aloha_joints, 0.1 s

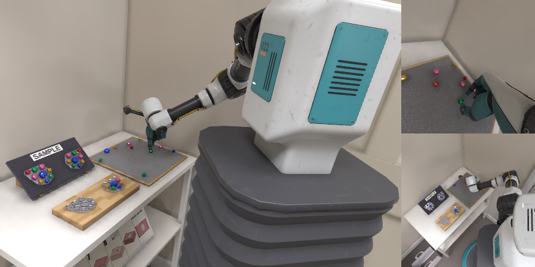R joints -32 56 88 20 -74 124, 179 -644 47, 0 0 -100, -34 -94 0, 14, tips 15 26 125, 15 67 125, 6 44 74, -10 40 66, -21 39 60. Torso joints 454. Base. Camera 316 467 591, -27 -88 -38, -96 23 15
[-0.553, 0.971, 1.542, 0.348, -1.296, 2.165, 0.15, 0.015, 0.026, 0.125, 0.015, 0.067, 0.125, 0.006, 0.044, 0.074, -0.010, 0.040, 0.066, -0.021, 0.039, 0.060, 0.454, 0.000, 0.000, 0.000]

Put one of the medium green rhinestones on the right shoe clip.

[-0.539, 0.953, 1.521, 0.333, -1.291, 2.151, 0.15, 0.015, 0.026, 0.125, 0.015, 0.067, 0.125, 0.006, 0.044, 0.073, -0.010, 0.040, 0.066, -0.021, 0.039, 0.059, 0.454, 0.000, 0.000, 0.000]
